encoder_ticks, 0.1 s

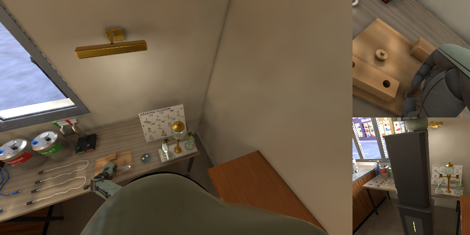R joints -50 23 42 -42 -50 78, 520 387 20, 2 -1 -100, 100 -8 2, 11, tips 22 35 128, 23 78 131, 7 52 89, -13 48 80. Torso joints 826. Base. Head -18 50. Camera 103 -24 1042, 61 -20 -77, -31 -95 0
1474,2314,2527,1575,1482,2937,11,22,35,128,23,78,131,7,52,89,-13,48,80,826,0,0,2048,1842,2617

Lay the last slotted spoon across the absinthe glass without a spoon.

1474,2324,2497,1563,1498,2955,11,22,35,128,23,78,131,7,52,89,-13,48,79,826,0,0,2048,1842,2617
